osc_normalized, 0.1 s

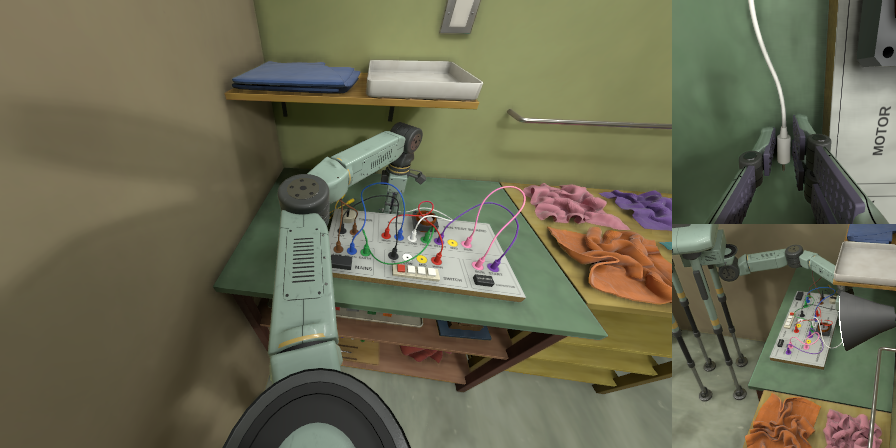R 798 -312 20, 0 -1 -100, -93 36 0, 17. Base. Camera 237 -15 514, 72 -13 -69, -18 -98 0

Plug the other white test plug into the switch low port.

[0.000, 0.000, 0.000, 0.000, 0.000, 0.000, 0.81, 0.000, 0.000, 0.000]
